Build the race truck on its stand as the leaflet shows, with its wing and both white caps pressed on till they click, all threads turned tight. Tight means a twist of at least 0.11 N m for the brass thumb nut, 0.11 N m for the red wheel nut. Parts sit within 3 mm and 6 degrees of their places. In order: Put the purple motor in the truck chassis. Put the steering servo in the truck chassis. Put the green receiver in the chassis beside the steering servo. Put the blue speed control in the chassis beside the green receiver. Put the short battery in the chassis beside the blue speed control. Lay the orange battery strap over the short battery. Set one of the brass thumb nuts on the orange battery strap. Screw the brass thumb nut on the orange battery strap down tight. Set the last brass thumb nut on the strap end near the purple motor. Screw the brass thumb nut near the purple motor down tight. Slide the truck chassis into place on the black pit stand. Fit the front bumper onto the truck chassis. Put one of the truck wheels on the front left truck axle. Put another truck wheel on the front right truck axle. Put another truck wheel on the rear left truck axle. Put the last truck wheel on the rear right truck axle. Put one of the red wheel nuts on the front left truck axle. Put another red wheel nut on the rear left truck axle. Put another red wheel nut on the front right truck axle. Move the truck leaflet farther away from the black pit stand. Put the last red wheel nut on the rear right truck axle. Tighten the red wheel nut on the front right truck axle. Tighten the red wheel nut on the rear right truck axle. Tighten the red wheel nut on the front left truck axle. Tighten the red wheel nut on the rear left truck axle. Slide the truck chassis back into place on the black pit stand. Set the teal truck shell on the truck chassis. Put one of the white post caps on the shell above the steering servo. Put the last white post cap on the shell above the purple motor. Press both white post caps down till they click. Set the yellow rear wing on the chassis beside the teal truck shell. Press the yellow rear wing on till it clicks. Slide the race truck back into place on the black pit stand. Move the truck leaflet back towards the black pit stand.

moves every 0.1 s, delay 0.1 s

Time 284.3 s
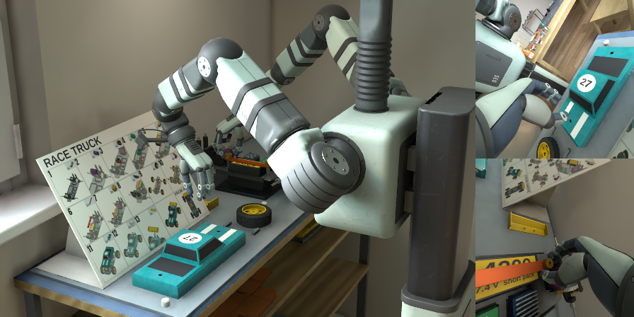C520 R491662712500600499402499480024t513521604i520557605m506557605r492534556e557568686 L475652620501600501427500568024t513479604i520443606m505443606r491466555e493569585

hold
hold
R499499498t500501500
R498499497t500504500i500497500
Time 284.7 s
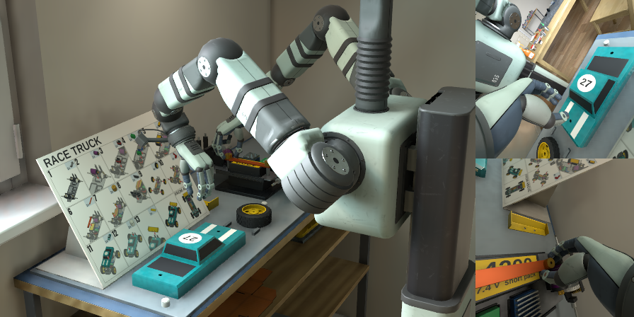C520 R491662712500600499402499480024t513521604i520557605m506558605r492534556e557569687 L475652620501600501427500568024t513479604i520443606m505443606r491466555e493569585

hold
Rt499504500i500497500
Rt500504500i500497500
Rt500504500i500497500
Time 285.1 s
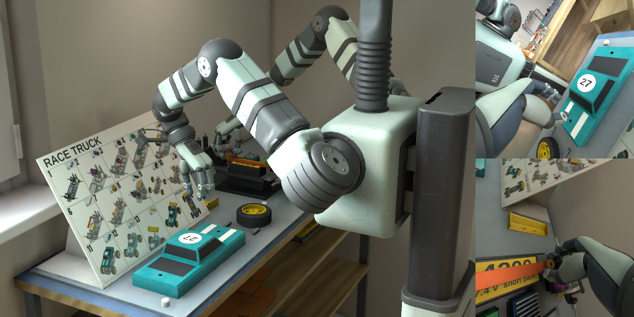C520 R491662711500600499402499481018t513525605i520553605m506558605r492534556e557569686 L475652620501600501427500568024t513479604i520443606m505443606r491466555e493569585

R500499498t500499500i500497500
Ri500496501
Rt500506499i499499500m499498500
Rt502518495i498495498m499493498r500500498
